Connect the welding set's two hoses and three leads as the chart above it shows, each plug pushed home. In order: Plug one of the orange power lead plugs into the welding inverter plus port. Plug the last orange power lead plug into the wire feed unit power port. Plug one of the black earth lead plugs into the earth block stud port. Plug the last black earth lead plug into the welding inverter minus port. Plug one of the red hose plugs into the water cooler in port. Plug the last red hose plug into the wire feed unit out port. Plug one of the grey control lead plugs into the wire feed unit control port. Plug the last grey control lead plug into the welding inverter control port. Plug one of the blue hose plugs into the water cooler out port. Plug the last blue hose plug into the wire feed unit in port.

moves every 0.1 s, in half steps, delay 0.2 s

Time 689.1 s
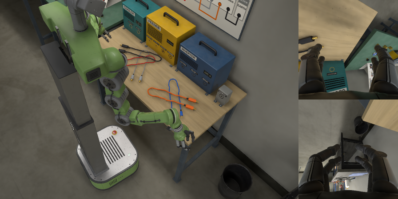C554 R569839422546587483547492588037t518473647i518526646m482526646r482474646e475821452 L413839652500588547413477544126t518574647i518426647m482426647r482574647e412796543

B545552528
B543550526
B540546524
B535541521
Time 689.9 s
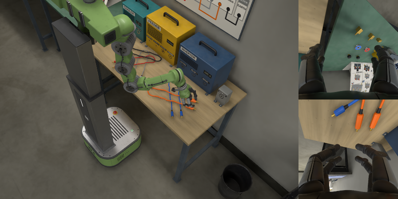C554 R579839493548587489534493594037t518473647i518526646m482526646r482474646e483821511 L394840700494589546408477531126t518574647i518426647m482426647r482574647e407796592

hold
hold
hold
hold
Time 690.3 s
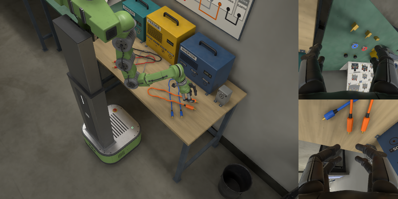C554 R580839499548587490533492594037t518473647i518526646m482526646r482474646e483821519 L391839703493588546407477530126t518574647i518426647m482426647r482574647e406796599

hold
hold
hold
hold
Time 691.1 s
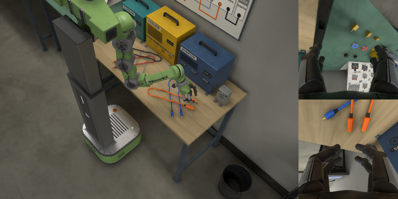C554 R580839499548587490533492594037t518473647i518526646m482526646r482474646e483821519 L392839703493588546407477530126t518574647i518426647m482426647r482574647e406796599

E428506
E420506
E435505
hold
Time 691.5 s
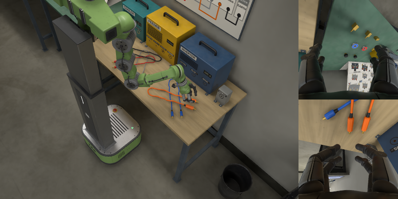C554 R580839499548587490533492594037t518473647i518526646m482526646r482474646e483821519 L392839703493588546407477530126t518574647i518426647m482426647r482574647e406796599

hold
hold
hold
hold
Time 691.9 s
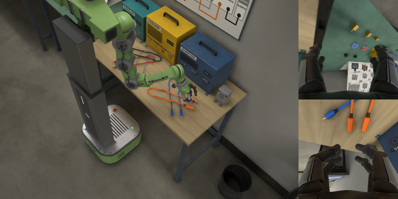C554 R580839499548587490533492594037t518473647i518526646m482526646r482474646e483821519 L392839703493588546407477530126t518574647i518426647m482426647r482574647e406796599

hold
R500500503500500503500
R508510521503500517500
R516518542507500531500
R523528563510500545500
R526534574512502552500
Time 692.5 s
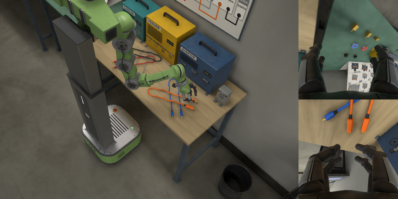C554 R580840501544589491533493594037t518473647i518526646m482526646r482474646e486821518 L391839703493588546407477530126t518574647i518426647m482426647r482574647e406796599

R526544571512502552500
R522552559510502545500
R510554534508500527500
R500546511503500508500
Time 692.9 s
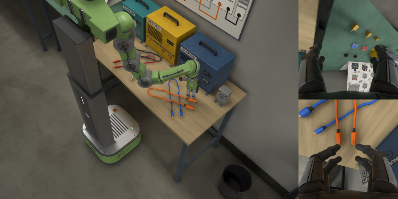C554 R585848515512599497536498593037t518473647i518526646m482526646r482474646e506816519 L392839703493588546407477530126t518574647i518426647m482426647r482574647e406796599

R494526500
R496506499
hold
hold
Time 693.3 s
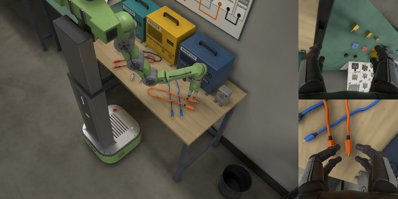C554 R586857519500600500536500593037t518473647i518526646m482526646r482474646e511814520 L392839703493588546407477530126t518574647i518426647m482426647r482574647e406796599

hold
R490522502
R482544505
R478560506
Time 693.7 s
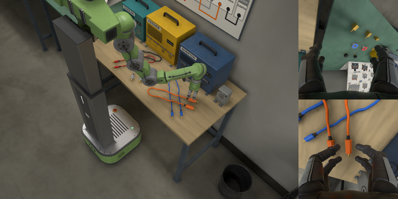C554 R586857519500600500536500593037t518473647i518526646m482526646r482474646e511814520 L392839703493588546407477530126t518574647i518426647m482426647r482574647e406796599

R483560506
R489554503
R497540500
R499520499
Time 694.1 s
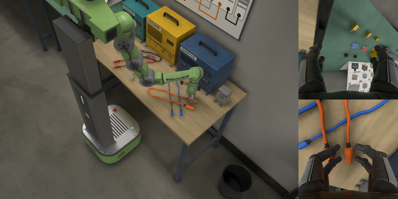C554 R582868521500600500536500593037t518473647i518526646m482526646r482474646e506816520 L392839703493588546407477530126t518574647i518426647m482426647r482574647e406796599

R499506499
hold
Ri500501501m500501501
hold
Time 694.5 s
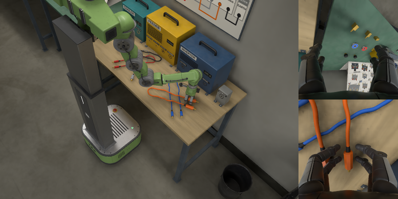C554 R582873521501600500536500593036t518473647i518526646m482526646r482474646e505817520 L391839703493588546407477530126t518574647i518426647m482426647r482574647e406796599

R496502499i500502501
R496498499
Rm500502500
R499498499
hold
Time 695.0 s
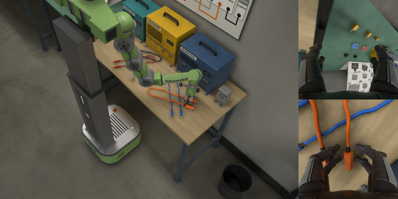C554 R582872521501600500536500593037t518473647i518526647m482526647r482474646e505817520 L392839703493588546407477530126t518574647i518426647m482426647r482574647e406796599

Rm500500499
Rt500503500i500498500m500497500r500502500
Rt500506500i500495500m500495500r500504500
Ri500494500r500505500
Rt500506500i500495500m500495500r500504500
Rt500506500i500494500m500495500r500504500
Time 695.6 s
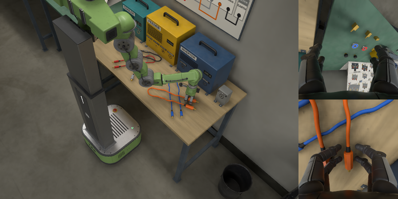C554 R582872521500600500536500593030t518477647i518524647m482524647r482476646e505817520 L392839703493588546407477530126t518574647i518426647m482426647r482574647e406796599

Rt500506500i500494500m500495500r500504500
Rt500506500i500494500m500495500r500504500
Rt500506500i500494500m500495500r500504500
Rt500506500i500494500m500500499r500499500
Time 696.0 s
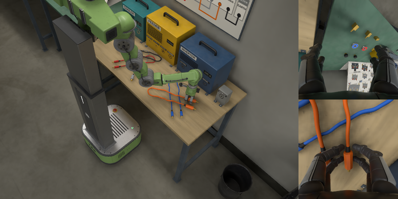C554 R582872521500600500536500593016t518485647i518517647m482519647r482481646e505817520 L392839703493588546407477530126t518574647i518426647m482426647r482574647e406796599

Rt500506500i500494500r500499500
Rt500500499i500494500
Rt500512494i500482492m500482494r500518494
Rt500525486i500467480m500466484r500534483
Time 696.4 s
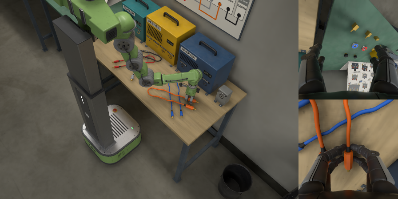C554 R582872521500600500536500593007t518490648i518512648m482519646r482481647e505817520 L392839703493588546407477530126t518574647i518426647m482426647r482574647e406796599

Rt500533479i500458468m500456473r500544472
hold
hold
Rm500458473
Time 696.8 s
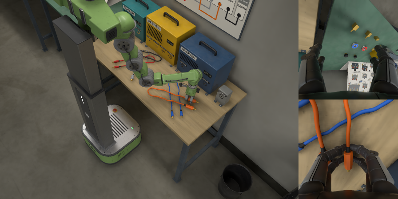C554 R582872521500600500536500593003t519491646i518510647m482516645r482484646e505817520 L392839703493588546407477530126t518574647i518426647m482426647r482574647e406796599

R499484501
R497458506500496500500
R493440516500484500500
R488438530500466500500
R484448540501454501500
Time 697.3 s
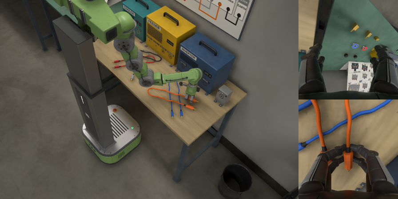C554 R582869521501600500535500594002t519491646i518510646m482516645r482484646e505817521 L392839703493588546407477530126t518574647i518426647m482426647r482574647e406796599

R481464540501448501500
R477478536500446500500
R477484533500446500500
R476488532500448500500
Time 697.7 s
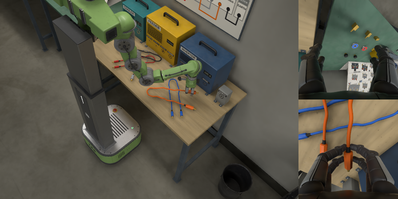C554 R579858528501600500507500600002t519491646i518510646m482516645r482484646e505816523 L392839703493588546407477530126t518574647i518426647m482426647r482574647e406796599

R477488530500448500500
R478490532500446500500
R481492535500446500500
R490494540500450500500
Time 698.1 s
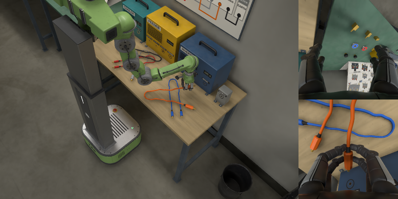C554 R575856535501600500470500595002t519491646i518510646m482516645r482484646e501817524 L392839703493588546407477530126t518574647i518426647m482426647r482574647e406796599

R501500545500456500500
R514504543503470500500
R524510536503486500500
R523508525
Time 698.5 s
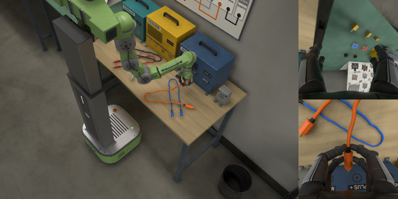C554 R573855544502600500438501579002t519491646i518510646m482516645r482484646e501816526 L392839703493588546407477530126t518574647i518426647m482426647r482574647e406796599

hold
hold
hold
hold
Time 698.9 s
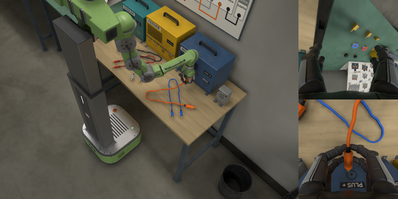C554 R577857549501600501433500575002t519491646i518510646m482516645r482484646e505815529 L392839703493588546407477530126t518574647i518426647m482426647r482574647e406796599

hold
R501498499
hold
hold
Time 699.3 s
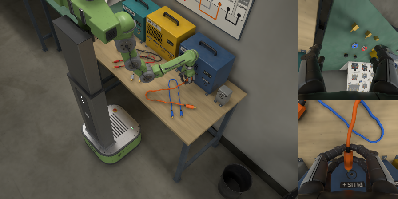C554 R577857549501600502434500575002t519491646i518510646m482516645r482484646e505815528 L392839703493588546407477530126t518574647i518426647m482426647r482574647e406796599

hold
R496500507501494499500
R493502516503490497500
R495502514
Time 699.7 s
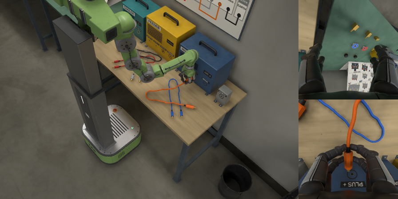C554 R577857549502600502433500575002t519491646i518510646m482516645r482484646e505815528 L392839703493588546407477530126t518574647i518426647m482426647r482574647e406796599

R497500506501498499500
hold
hold
hold
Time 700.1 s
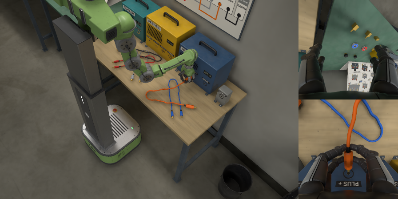C554 R577857552503600503430500572002t519492646i518510646m482516645r482484646e504816529 L392839703493588546407477530126t518574647i518426647m482426647r482574647e406796599

R501496501
R506496505501500499500
R510498510
R510498510
R509498508
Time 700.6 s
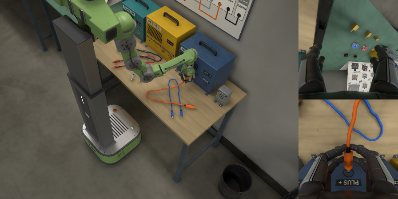C554 R578857553503600504431500572002t519492646i518510646m482516645r482484646e504816529 L392839703493588546407477530126t518574647i518426647m482426647r482574647e406796599

R509498508
hold
hold
hold
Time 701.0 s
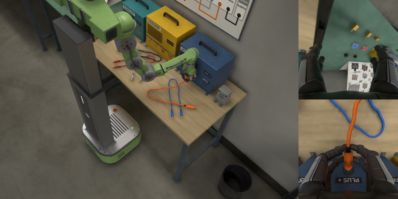C554 R580857554503600504431500572002t519492646i518510646m482516645r482484646e506815530 L392839703493588546407477530126t518574647i518426647m482426647r482574647e406796599

hold
hold
R507498507
R515498514
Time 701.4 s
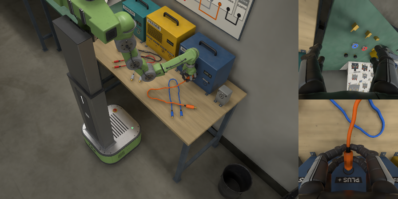C554 R580857554503600504431500572002t519492646i518510646m482516645r482484646e507815530 L392839703493588546407477530126t518574647i518426647m482426647r482574647e406796599

R520498519
R520498519
R518496516
hold
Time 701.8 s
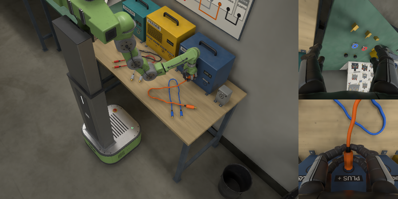C554 R582857556503600504431500572002t519492646i518510646m482516645r482484646e509814531 L391839703493588546407477530126t518574647i518426647m482426647r482574647e406796599

R506496505
R501498501
R499498499
R496498496
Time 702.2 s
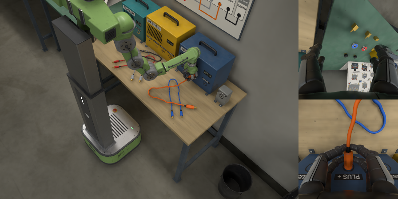C554 R582857557503600504431500572002t519492646i518510646m482516645r482484646e510813532 L391839703493588546407477530126t518574647i518426647m482426647r482574647e406796599

hold
hold
hold
hold
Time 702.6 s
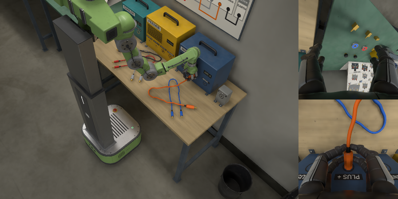C554 R582857557504600504431500572002t519492646i518510646m482516645r482484646e509814531 L392839703493588546407477530126t518574647i518426647m482426647r482574647e406796599

R499498499t500529481i500459470m500458474r500541474
Rt500520488i500470481m500468483r500531483
R499498499t500499498i500495495m500491496r500509496
R497494497t500484501i500514500m500508501r500492501
R490474490t500482501i500517501m500511501r500490501
R479450478499502499500t500484501i500518501m500512501r500489500
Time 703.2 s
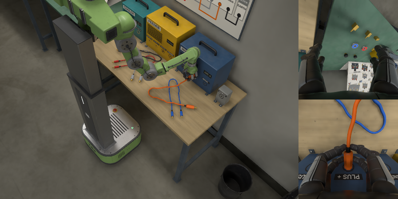C554 R582857557504600504431500572006t519489645i518511645m482517645r482482646e509814531 L392839703493588546407477530126t518574647i518426647m482426647r482574647e406796599

R477434460500510494500t500494500i500508500m500506500r500494500
R480432443501522487500t500499500i500502500m500501500r500499500
R488448428504534481500t500501500i500499500
R497468418505544477500
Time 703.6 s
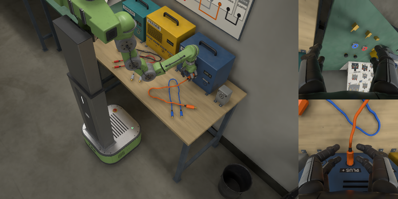C554 R579847551507600504434502575040t519472646i518528646m482528646r482472646e507814530 L392839703493588546407477530126t518574647i518426647m482426647r482574647e406796599

R506482409506552481500
R508490406505554489500
R505500404506554500500
R504508405506554508500
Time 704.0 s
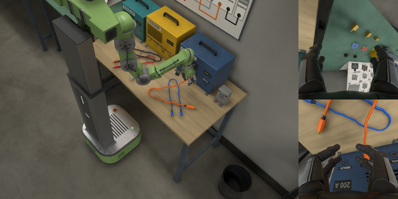C554 R579840534522597503462506592038t519473646i518527646m482527646r482474646e499817524 L391839703493588546407477530126t518574647i518426647m482426647r482574647e406796599

R501514411505552518500
R499524417504548525500
R498536426504542528500
R497546439501536525500
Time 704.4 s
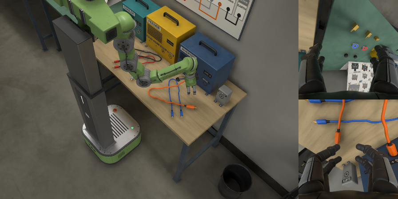C554 R580843515514599500498500600038t519473646i518527646m482527646r482474646e501816519 L392839703493588546407477530126t518574647i518426647m482426647r482574647e406796599

R497548465499522516500
R500542486
R499524499500500500500
hold
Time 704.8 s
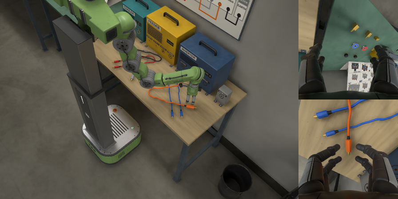C554 R579852505499600500520500598038t519473646i518527646m482527646r482474646e508814516 L392839703493588546407477530126t518574647i518426647m482426647r482574647e406796599

hold
hold
hold
R493524502
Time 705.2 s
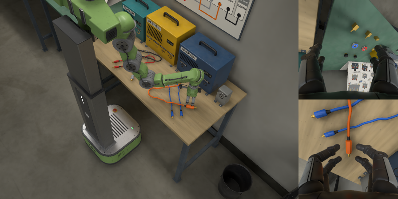C554 R579854505499600500519500598038t519473646i518527646m482527646r482474646e507815516 L392839703493588546407477530126t518574647i518426647m482426647r482574647e406796599

R487548502
R484566502
R487568502
R492558500
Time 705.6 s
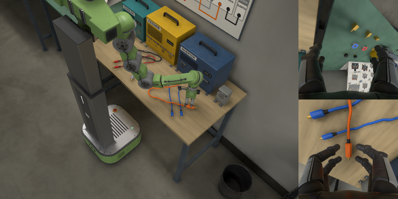C554 R578861505499600500519501598038t519473646i518527646m482527646r482474646e505816516 L392839703493588546407477530126t518574647i518426647m482426647r482574647e406796599

R496542499
R499522499
hold
hold
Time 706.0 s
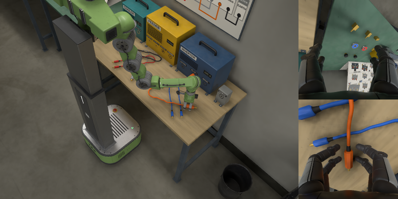C554 R577872506499600500519500598038t519473646i518527646m482527646r482474646e502818517 L392839703493588546407477530126t518574647i518426647m482426647r482574647e406796599

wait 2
Rt500502500i500498500m500498500r500503500
Rt500504500i500496500m500496500r500505500
Rt500504500i500496500m500496500
Rt500504500i500496500m500496500r500505500
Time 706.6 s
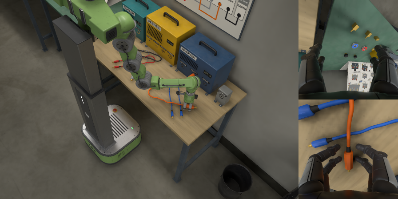C554 R577872506499600500519500598036t519474646i518526646m482526646r482475646e501818517 L392839703493588546407477530126t518574647i518426647m482426647r482574647e406796599

Rt500504500i500496500m500496500r500505500
Rt500504500i500496500m500496500r500505500
Rt500504500i500496500m500496500r500505500
Rt500504500i500496500m500496500r500505500
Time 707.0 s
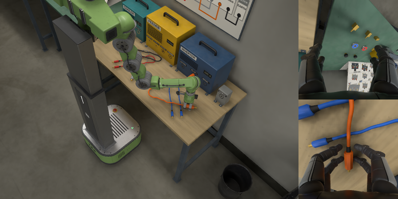C554 R577872506499600500519500598026t519479646i518521646m482521646r482481646e501818517 L392839703493588546407477530126t518574647i518426647m482426647r482574647e406796599

Rt500504500i500496500m500501500r500499500
Rt500504501i500496501m500501500r500499500
Rt500504500i500496500
Rt500505500i500495500
